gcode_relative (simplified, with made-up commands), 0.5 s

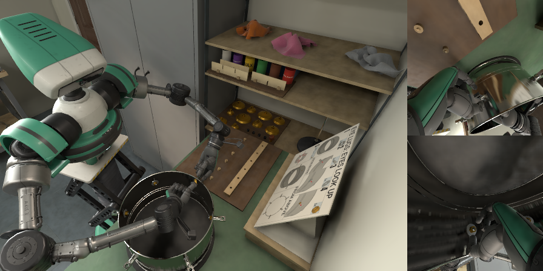R 468 -33 117, 24 97 -1, -51 12 -85, 18, tips 17 24 107, 17 70 108, 7 44 74, -10 40 66, -21 39 59. L 481 11 114, -25 -97 0, -1 0 100, 18, tips 15 -24 124, 15 -70 125, 7 -43 74, -10 -40 66, -22 -40 59. Base. Camera 671 -489 833, -24 69 -68, 94 33 0

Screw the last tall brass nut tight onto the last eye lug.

T1 G91 G1 X-5.7 Y-39.2 Z58.4 A-3.3 B-14.1 C0.3 S17.6
T2 G91 G1 X7.4 Y29.5 Z16.3 A0.0 B0.0 C0.0 S18.0
T2 M100 (little) 0.9 0.6 0.8
